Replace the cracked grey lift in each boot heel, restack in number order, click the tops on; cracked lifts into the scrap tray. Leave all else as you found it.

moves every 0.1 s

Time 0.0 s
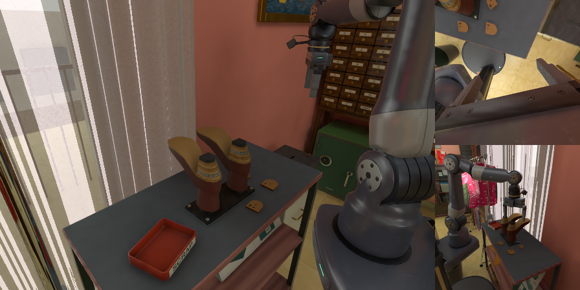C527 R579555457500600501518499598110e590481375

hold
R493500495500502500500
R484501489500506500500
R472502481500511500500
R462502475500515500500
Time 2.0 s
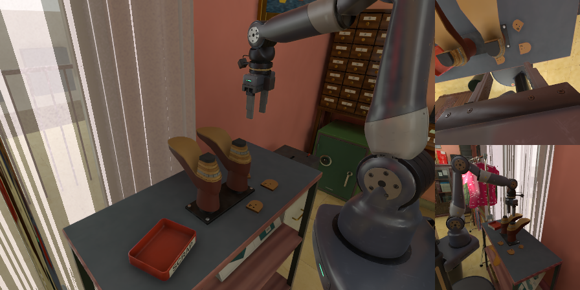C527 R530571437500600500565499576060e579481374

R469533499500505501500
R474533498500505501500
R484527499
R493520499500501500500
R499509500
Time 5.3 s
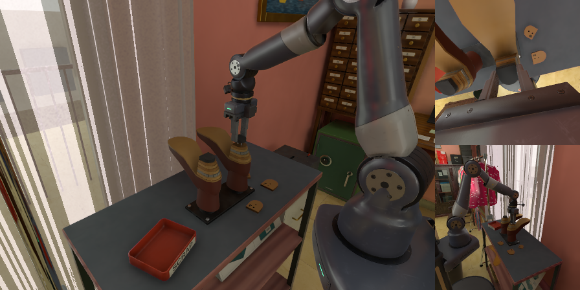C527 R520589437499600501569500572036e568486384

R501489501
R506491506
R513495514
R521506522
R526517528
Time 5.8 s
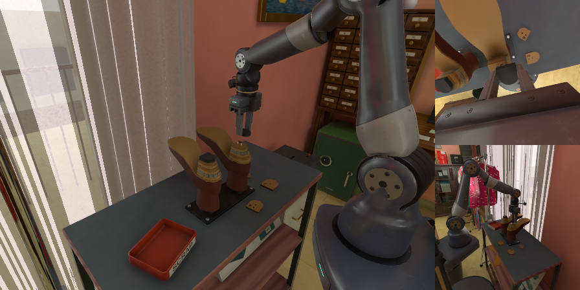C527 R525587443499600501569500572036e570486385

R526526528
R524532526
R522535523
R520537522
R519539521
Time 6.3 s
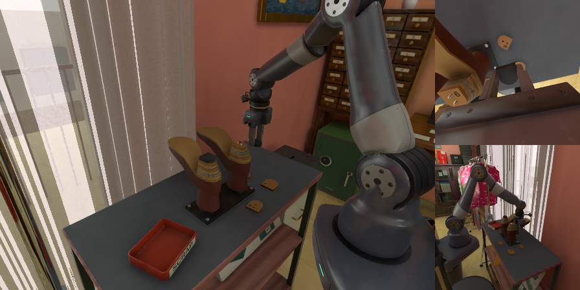C527 R538605457500600500569500572036e569493399

R518539519
R517541518
R515541516
R514541515
R513542514
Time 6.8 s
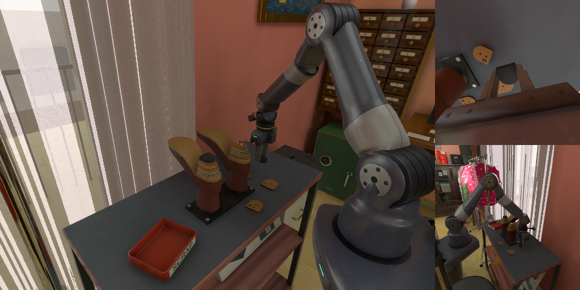C527 R546626466500600500569500572036e568505416

R510535510
R507528506
R503518503
R501512500
R500506499
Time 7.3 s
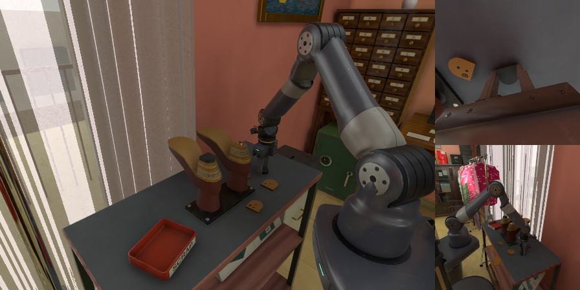C527 R550642470500600501569500572036e567514424

hold
hold
R500501499500500501514
hold
hold
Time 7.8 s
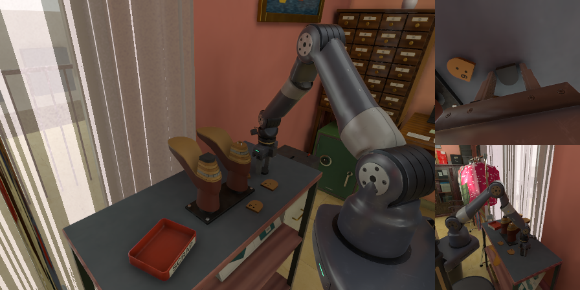C527 R550643470499600500569500572049e568515425

hold
R500494499
R500486499
R498474497
R494463493
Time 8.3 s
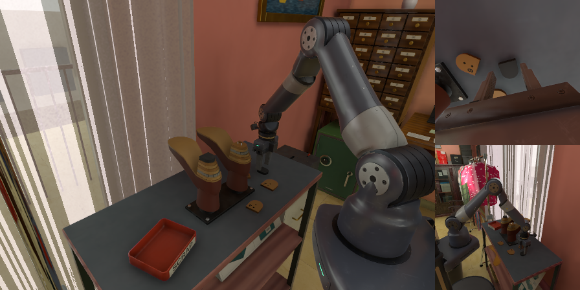C527 R549634469499600501569500572050e568511422

R490455488
R488454484
R486454482500500499509
R483454481
R482456479
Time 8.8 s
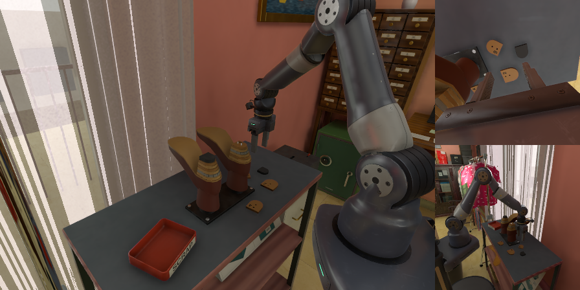C527 R541609460500600501569499572059e569496405

R481458477
R479460475
R477463473
R474468470
R471474467
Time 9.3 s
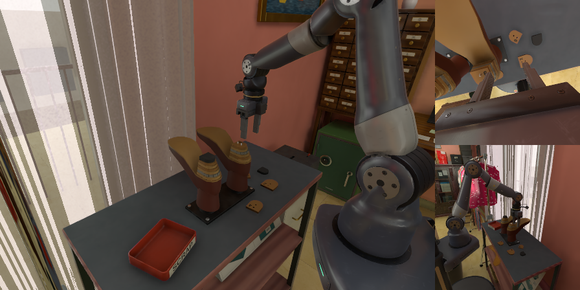C527 R528590446500600501569499572059e571487388

R473487469
R479503476
R488515485
R495521493
R499519499
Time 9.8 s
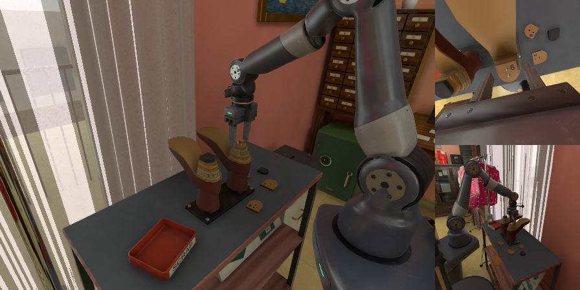C527 R520594436500600501569500572059e567487385

R501514500
R501509500500500500460
R500504500500500500460
R500501500500500501460
R501500500500500501460
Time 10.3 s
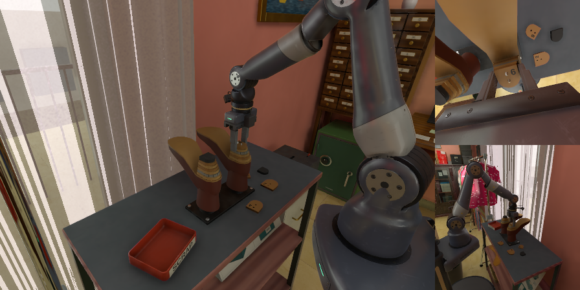C527 R520598437499600501569500572043e565488386

R501500500500500500490
R500500500500500500490
R500500500500500500490
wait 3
R501492500
R501483500
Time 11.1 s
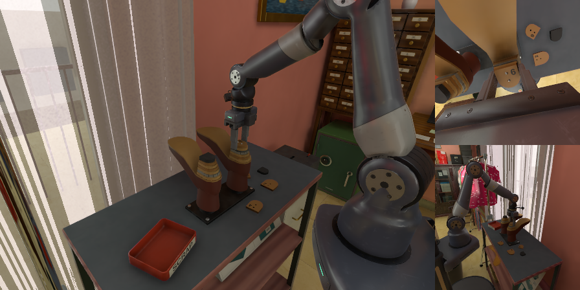C527 R520596437499600500569500572043e566488386

R500478500
R501478501
R506483506
R510489512
R512498517
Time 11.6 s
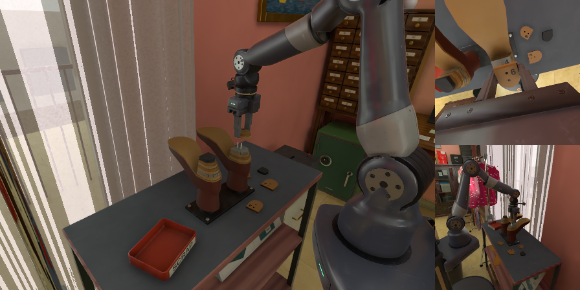C527 R523587440499600501569500572043e570486383

R512505520
R511509521
R509511520
R507513520
R506514520
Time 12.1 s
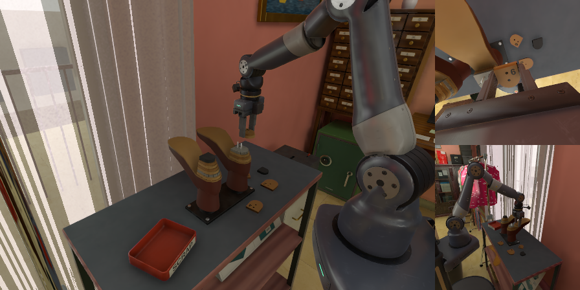C527 R528593451499600500569500572043e569489391

R505515519
R503515519
R501516518
R501517518
R500518517
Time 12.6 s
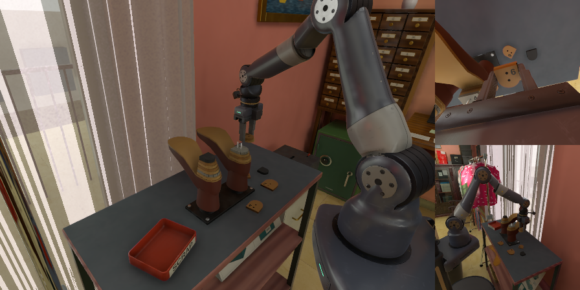C527 R529602462499600500569500572043e566495401

R499518516
R498518516
R498518516
R497519515
R496519514
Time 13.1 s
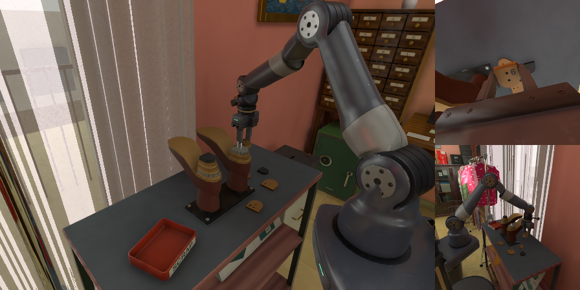C527 R528613471500600500569500572043e562503411

R495520514
R495520513
R495520512
R495521510
R497522505
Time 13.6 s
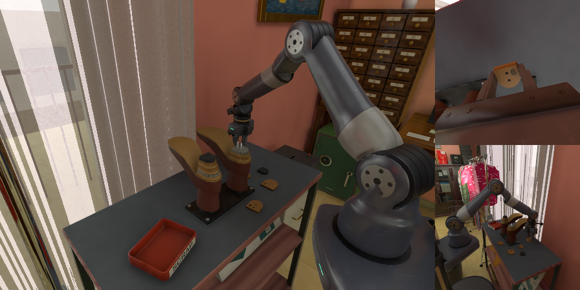C527 R525624478500600500569500572043e558513419

R499523501
R500524500
R500524500
R500524499
R501523499
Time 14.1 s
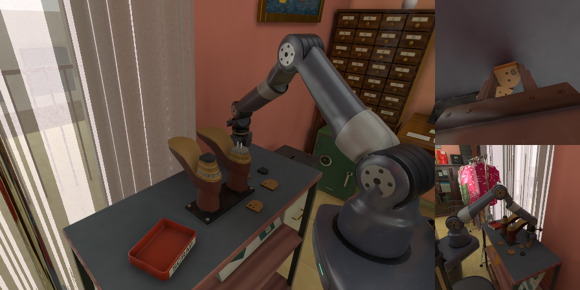C527 R525637478500600500569500572043e555521424

R501518499
R500511500
R500505499
hold
hold
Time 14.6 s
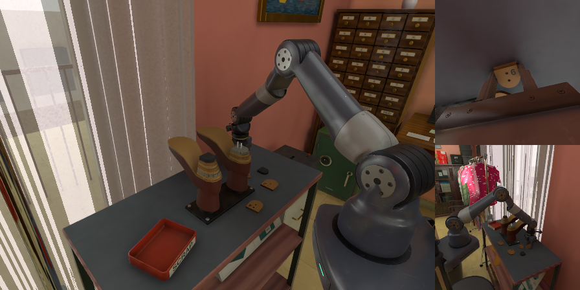C527 R525642478500600501569500572043e554524425

R501501499500500500514
hold
hold
hold
R500493499
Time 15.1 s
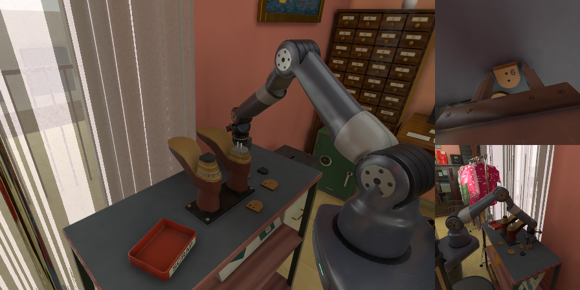C527 R525643478500600501569500572056e554524426

R500482499
R501469498
R502458496
R504451493
R506449489
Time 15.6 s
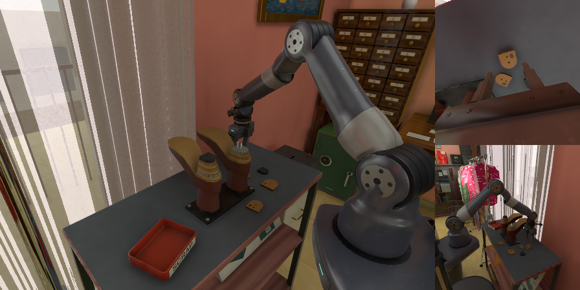C527 R526622476499600501569500572057e558513419

R507452484500500500506
R507453479
R507455474
R506459469
R503463464
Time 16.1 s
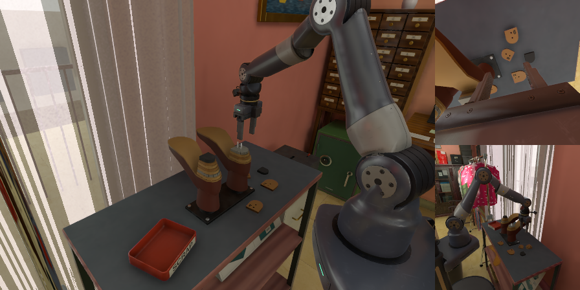C527 R529600464499600501569500572063e566496402

R499467459
R493476456
R486484454
R483493460
R483502470
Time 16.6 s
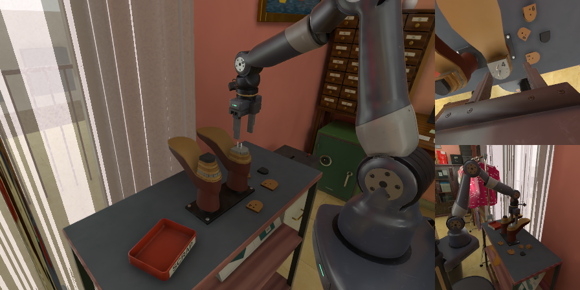C527 R523588439499600501569499572063e570486385

R488513482
R495523492
R499524499
R500518500
R501511500500500500460
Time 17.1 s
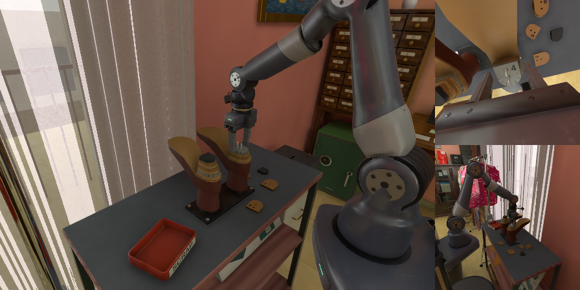C527 R520599436500600501569500572063e565488386

R501505500500500500460
R500502500500500500460
R500500500500500500460
R501500500500500500460
R501500500500500501490
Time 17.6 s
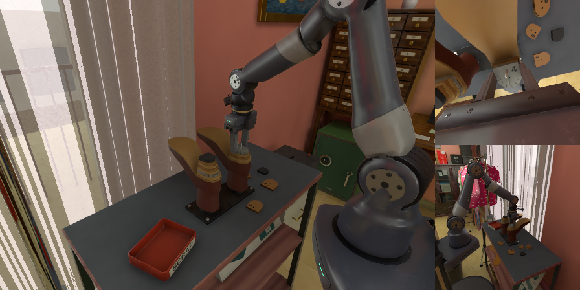C527 R520600436500600501569500572046e565489387

R501500499500500500490
R500500500500500500490
R500500500
hold
hold
R500490500
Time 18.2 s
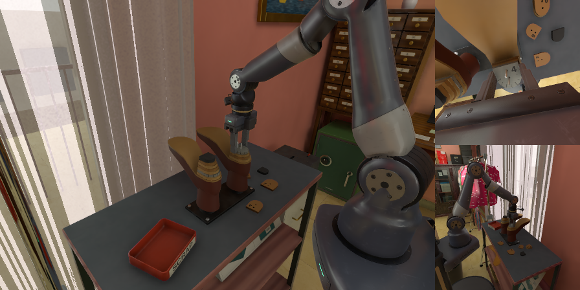C527 R520599436499600500569500572046e565489387

R500479500
R501473500
R500471498
R500473488500496500500
R500478475500490500500
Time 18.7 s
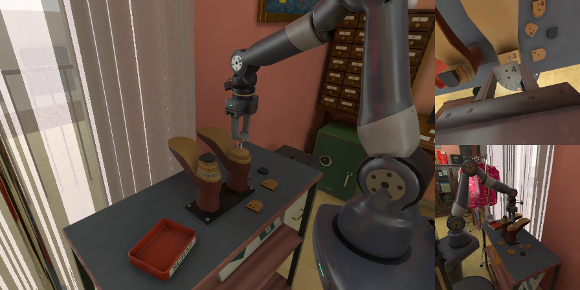C527 R520585433499600501566500575046e570485381

R497486462500482500500
R493495452500476500500
R489503450500473499500
R485509451499473499500
R481515454499473500500
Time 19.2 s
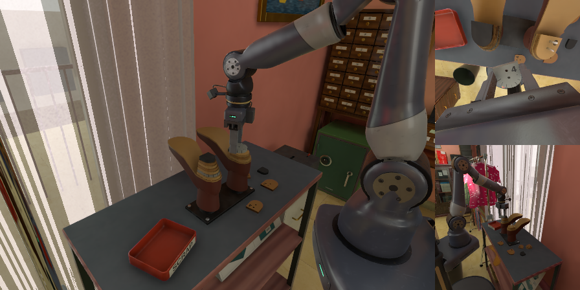C527 R514586407500600501525499597046e574482369

R478520457499472500500
R476523461500473500500
R473526464500473501500
R471528468499473501500
R470530471499472500500
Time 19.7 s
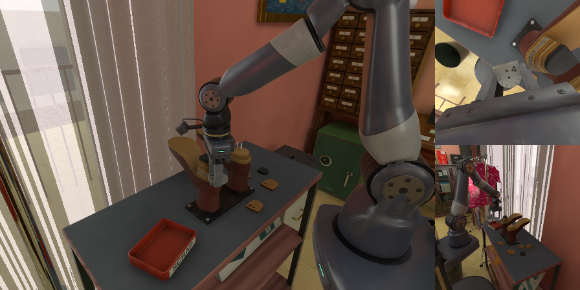C527 R499600387500600501473499596046e561485367

R469532474500473500500
R468533477500473501500
R468534480500473501500
R467535482500473500500
R467537485499475500500
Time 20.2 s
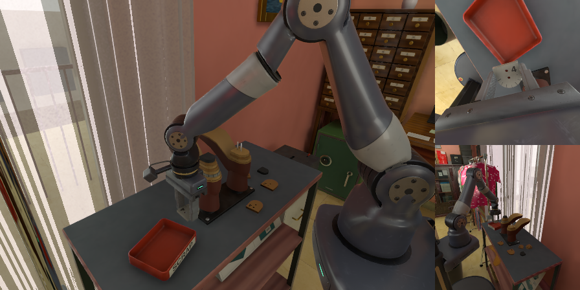C527 R480619376500600501428499570046e539497366

R470535488499479500500
R477528493500486501500
R485519496500493501500
R494510499
hold
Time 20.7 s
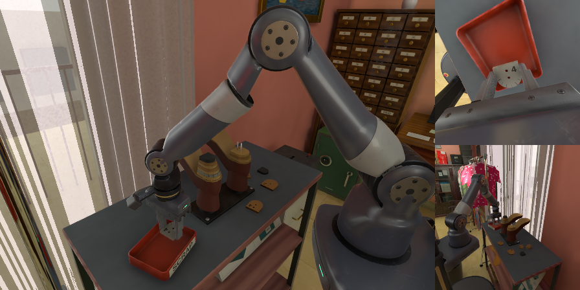C527 R471631373500600501417499556046e526508365

hold
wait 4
R501498501
hold
hold
hold
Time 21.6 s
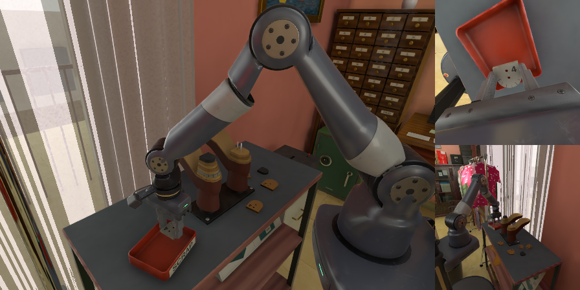C527 R471630373500600501417499556046e526508365

R501507499500495500500
R501515498500490500500
R501520499
R502521500500498500500
R501517500
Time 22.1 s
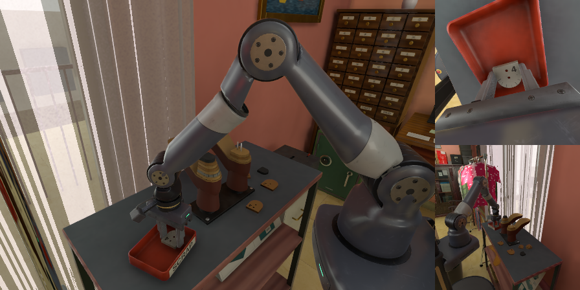C527 R471639372500600501412500548046e522513366

R501510500
R501505500
hold
hold
R501499501500500500510
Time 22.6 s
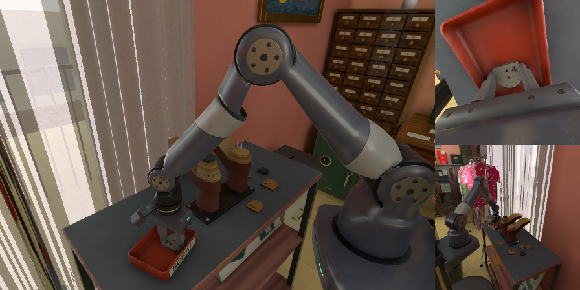C527 R471641372500600501412499548046e521515366

hold
hold
R501499500
R501498500
R501492500
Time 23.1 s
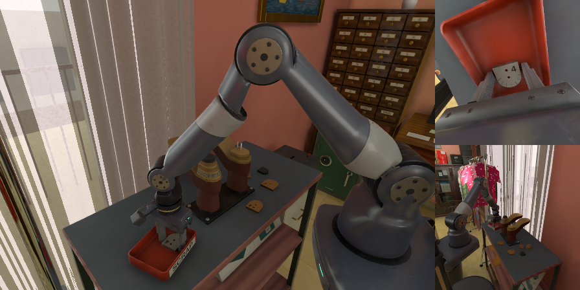C527 R471641372500600501412499548056e521514366

R501485500
R501478500
R503474500
R513475499501500500500
R526480499502501499500
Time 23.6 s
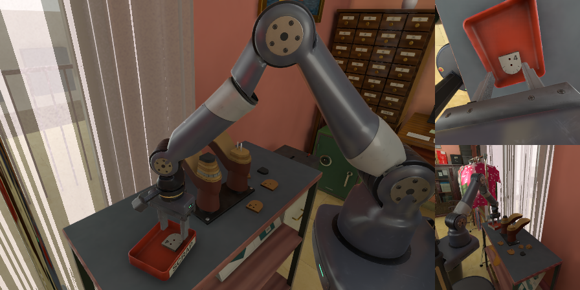C527 R475629372500600502412499548056e527507365

R540486502503502499500
R551493505504502498507
R555498510504502497500
R553501515504503497500
R552503521504503497500
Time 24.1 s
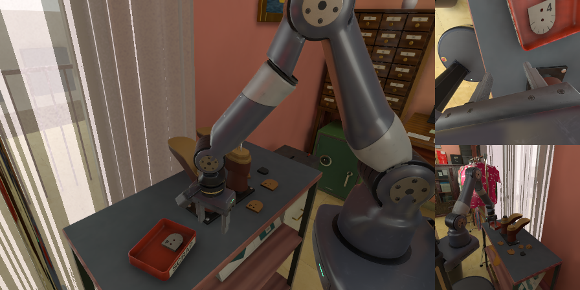C527 R502627377504600509415499552063e540496365

R548505525504503497500
R546506531504503497500
R542507535504502497500
R538508539505502497500
R533509542505503497500
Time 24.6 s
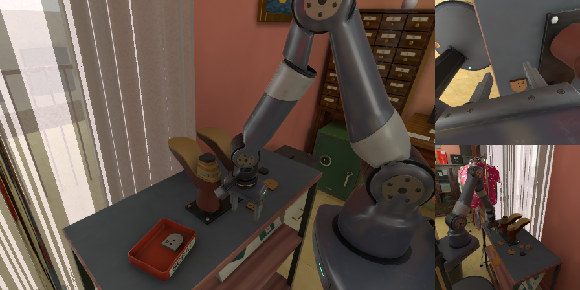C527 R524631393509598515417499556063e545494374

R528510545504503497500
R523511544504502497500
R516511536
R509509525502501499500
R503505513
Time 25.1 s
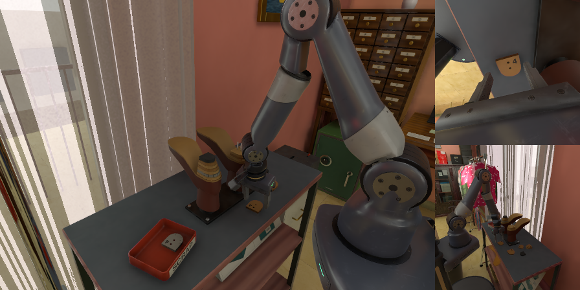C527 R535637413514597520419499559063e546498388

hold
hold
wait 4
R500500500
hold
hold
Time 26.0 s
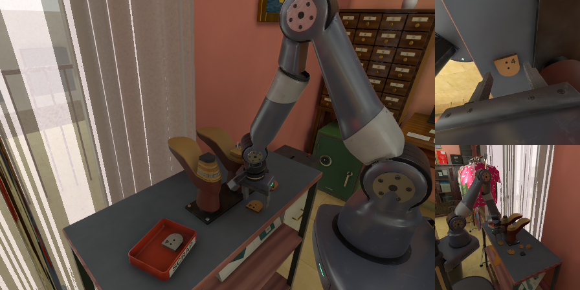C527 R535637413514597520419499559063e545499389

R499506500
R498512500
R499512500
R500508500500500500460
R501505500500500500460
